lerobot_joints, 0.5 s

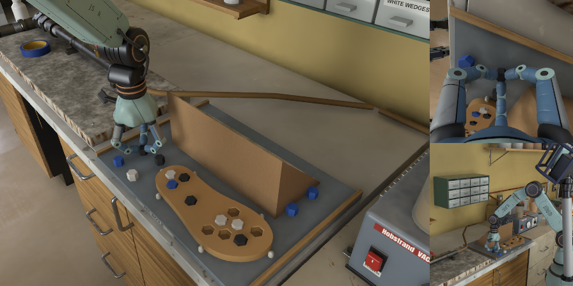R joints -8 24 106 -2 42 33, 459 62 25, 0 0 -100, 91 -41 0, 15, tips 0 -16 132, 13 8 132, -13 8 132. Torso joints 271. Base. Camera 17 -454 554, 64 46 -62, 57 -82 -2
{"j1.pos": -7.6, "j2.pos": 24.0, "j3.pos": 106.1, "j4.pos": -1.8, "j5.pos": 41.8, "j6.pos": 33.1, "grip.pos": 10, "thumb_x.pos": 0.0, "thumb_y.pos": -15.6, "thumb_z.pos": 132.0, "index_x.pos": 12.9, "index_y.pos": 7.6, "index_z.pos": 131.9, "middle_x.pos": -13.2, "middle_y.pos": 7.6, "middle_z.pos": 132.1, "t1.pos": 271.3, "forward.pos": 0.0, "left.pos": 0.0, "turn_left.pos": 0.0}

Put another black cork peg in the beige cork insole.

{"j1.pos": -6.6, "j2.pos": 20.0, "j3.pos": 106.0, "j4.pos": -1.5, "j5.pos": 45.8, "j6.pos": 31.1, "grip.pos": 0, "thumb_x.pos": 0.0, "thumb_y.pos": -10.6, "thumb_z.pos": 129.2, "index_x.pos": 6.4, "index_y.pos": 3.5, "index_z.pos": 128.1, "middle_x.pos": -6.0, "middle_y.pos": 2.9, "middle_z.pos": 127.4, "t1.pos": 271.3, "forward.pos": -0.1, "left.pos": -0.1, "turn_left.pos": 0.0}
